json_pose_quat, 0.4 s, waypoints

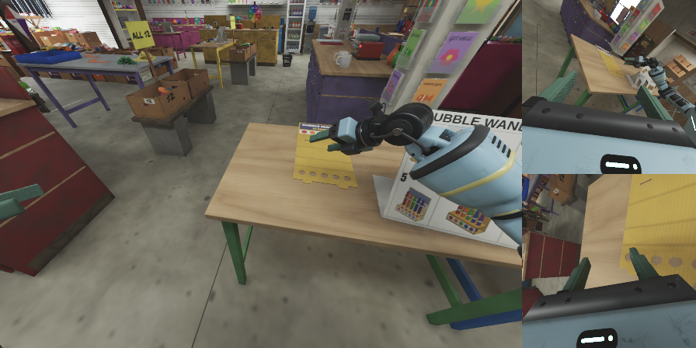R 688 -160 146, 59 52 -62, 20 -83 -51, 70. L 369 367 237, 74 -66 -14, -56 -72 41, 110. Base. Head 3 43. Camera 226 4 439, 73 4 -68, 5 -100 0
{"right": {"position": [0.688, -0.160, 0.146], "rotation": [0.289, -0.899, -0.008, -0.330], "gripper": 0.070}, "left": {"position": [0.369, 0.367, 0.237], "rotation": [0.359, 0.745, -0.112, 0.551], "gripper": 0.110}, "base": [0.000, 0.000, 0.000], "head": [0.054, 0.749]}

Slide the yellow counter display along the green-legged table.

{"right": {"position": [0.698, -0.181, 0.106], "rotation": [0.107, -0.965, 0.034, -0.238]}}
